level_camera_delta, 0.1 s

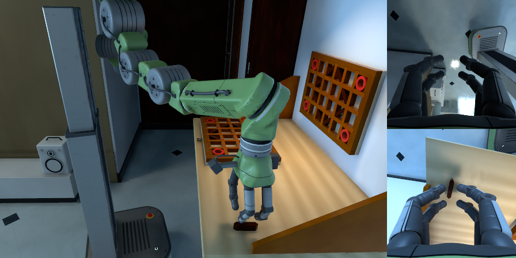R 122 390 416, 0 100 0, -22 0 98, 20, tips 19 -18 147, 18 18 147, -18 18 147, -18 -18 146. L -308 388 1557, 1 100 0, 11 0 -99, 30, tips 18 23 147, 18 -23 147, -18 -23 147, -18 23 147. Base. Camera 445, 1 43 90, 100 -1 0

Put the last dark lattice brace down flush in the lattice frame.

R500501500500517500499i500500500m500500500r500500500 L500500500500500500499t500500500i500500500m500500500r500500500 B500500500
